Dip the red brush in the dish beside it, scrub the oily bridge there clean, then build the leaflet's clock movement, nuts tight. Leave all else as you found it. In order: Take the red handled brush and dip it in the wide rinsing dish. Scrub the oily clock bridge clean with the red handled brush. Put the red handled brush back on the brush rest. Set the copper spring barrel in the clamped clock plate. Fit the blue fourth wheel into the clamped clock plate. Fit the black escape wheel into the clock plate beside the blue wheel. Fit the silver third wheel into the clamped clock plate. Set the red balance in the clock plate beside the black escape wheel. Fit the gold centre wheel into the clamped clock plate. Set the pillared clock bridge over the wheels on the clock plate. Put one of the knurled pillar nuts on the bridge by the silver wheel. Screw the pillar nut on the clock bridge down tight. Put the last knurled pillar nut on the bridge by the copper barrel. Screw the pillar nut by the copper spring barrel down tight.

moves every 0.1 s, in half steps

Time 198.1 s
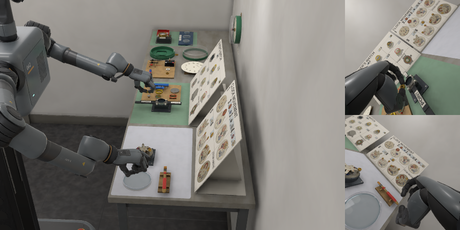C533 R474743532530595508592469524011t517527607i526566609m506543575r487540566e393650469 L475750684534593510409531526001t517468607i525444609m506455565r487459558e350699706

L495494389506514497500
L496496388504514502500
L496496388503514506500
L498496389501514510500
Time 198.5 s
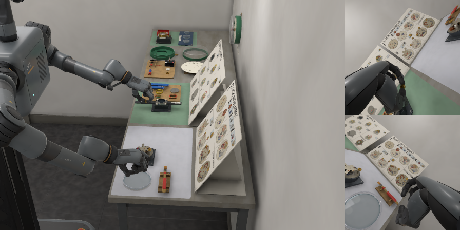C533 R474743532530595508592469524011t517527607i526566609m506543575r487540566e393650469 L474749660533594509411528536001t517468607i525444609m506455565r487459558e354707701

L498498389499514514500
L498498389499514517500
L498498389499514520500
L499500391497514521500
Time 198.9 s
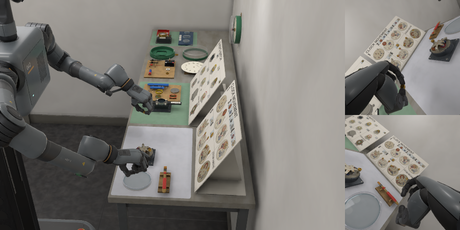C533 R474743532530595508592469524011t517527607i526566609m506543575r487540566e393650469 L474749635522597506412517545001t517468607i525444609m506455565r487459558e368713697

L499502391497514521500
L498504389497516521500
L498506389496516522500
L499508394496516520500
